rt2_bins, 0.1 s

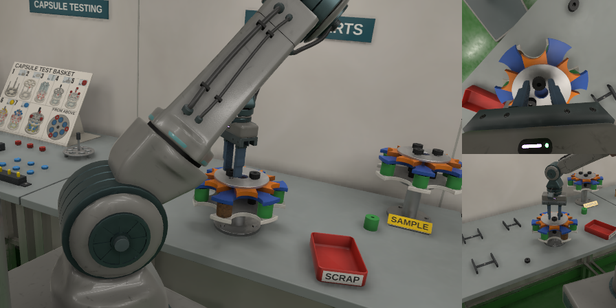R 533 104 158, 1 1 -100, 46 89 1, 36. Base. Camera -242 -330 476, 83 47 -30, 52 -85 8

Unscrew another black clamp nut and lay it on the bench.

0 128 128 128 129 129 82 173 128 128 128
